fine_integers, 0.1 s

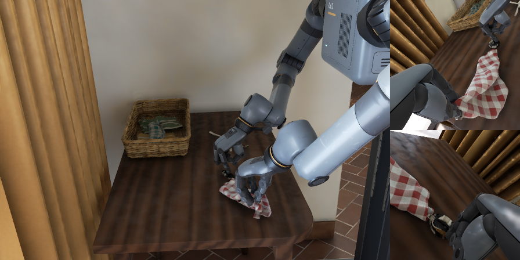R 424 -52 21, 0 0 -100, 97 25 1, 0, tips 24 44 80, 23 47 124, 6 43 75, -13 40 67. L 385 236 103, -2 -7 -100, -80 59 -3, 0, tips 13 -40 124, 23 -46 123, 6 -52 126, -13 -48 121. Base. Camera 538 1063 648, -1 -92 -40, -100 3 -4
42388,-5222,2058,19231,24815,80,0,2390,4400,8045,2345,4676,12365,560,4346,7505,-1311,4042,6704,38507,23590,10330,13936,-27627,872,0,1301,-3954,12440,2343,-4650,12345,560,-5176,12647,-1262,-4774,12108,0,0,0

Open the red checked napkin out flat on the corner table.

42227,-5696,1947,19232,24806,71,0,2371,4413,8098,2347,4696,12450,560,4382,7571,-1299,4072,6694,38529,23576,10343,13932,-27631,877,0,2090,-7440,10688,2172,-2993,11477,560,-3785,11965,-1307,-4763,12110,0,0,1
